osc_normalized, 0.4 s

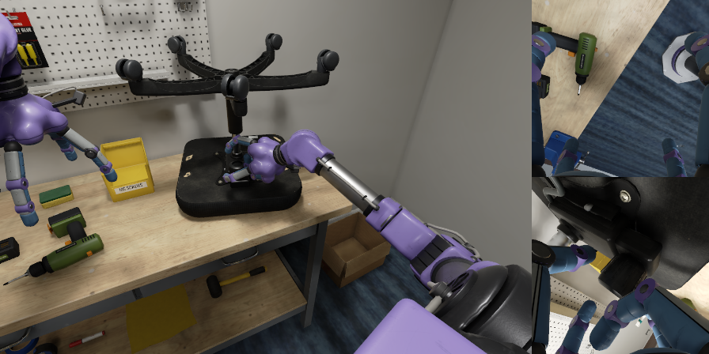R 736 -499 156, 81 22 -54, -26 97 0, 90, tips 0 -55 179, -26 0 113, 0 55 179, -65 0 179. L 737 -37 320, 0 0 -100, -47 -88 0, 195, tips 0 110 179, 110 0 179, 0 -110 179, -110 0 179. Camera 87 -57 667, 62 -53 -57, -65 -76 0

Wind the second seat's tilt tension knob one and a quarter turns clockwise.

[-0.001, 0.000, 0.000, 0.000, 0.000, 0.000, 0.40, 0.000, 0.129, 0.012, 0.000, 0.000, 0.000, 0.000, -0.109, -0.009, 0.000, 0.000, 0.000, 0.000, 0.000, 0.000, 0.000, 0.000, 0.000, -1.00, 0.000, 0.000, 0.000, 0.000, 0.000, 0.000, 0.000, 0.000, 0.000, 0.000, 0.000, 0.000]
